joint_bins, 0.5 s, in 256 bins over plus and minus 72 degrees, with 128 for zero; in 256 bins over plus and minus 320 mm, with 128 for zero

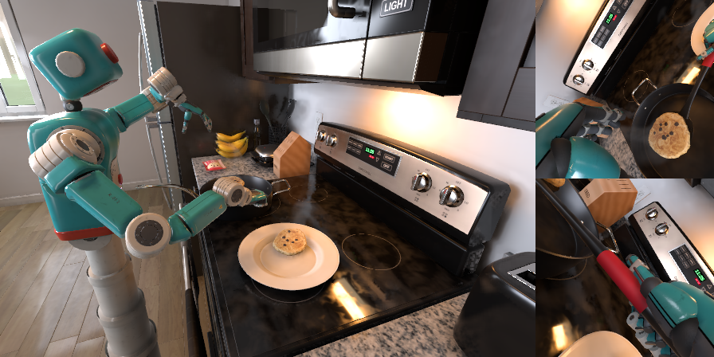R joints 38 30 -34 89 47 -49 -6, 446 -91 92, 28 17 -95, 79 52 32, 0, tips 44 64 51, 13 27 44, 3 25 41, -8 24 38, -17 25 35. L joints 112 46 -74 125 82 -100 78, 308 92 299, 0 0 -100, -100 0 0, 63, tips 10 8 81, 14 -69 82, 3 -70 83, -8 -70 80, -19 -69 68. Torso joints 484. Camera 251 -741 486, 30 87 -40, 94 -33 0

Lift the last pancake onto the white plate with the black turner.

102 164 149 156 125 130 151 0 128 128 128 128 128 128 128 128 128 128 128 128 128 128 128 128 128 128 128 128 128 128 255 128 128 128 128 128 128 128 128 128 128 128 128 128 128 128 128
